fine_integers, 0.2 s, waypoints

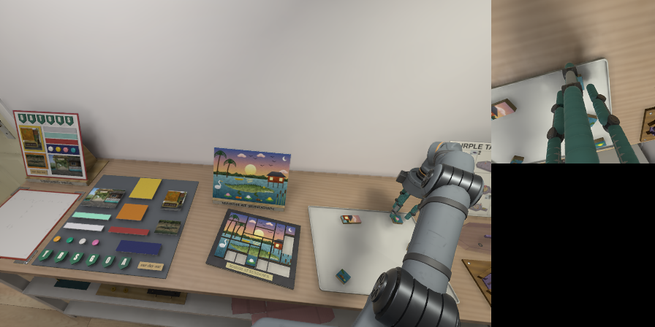R 606 -370 42, -1 1 -100, 49 -87 -1, 49. Base. Camera 24 178 776, 73 8 -67, 11 -99 0
60552,-36982,4195,-30307,-7857,127,4946,0,0,0

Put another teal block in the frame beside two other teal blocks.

60594,-36977,4067,-30378,-7875,75,4946,0,-1,-3
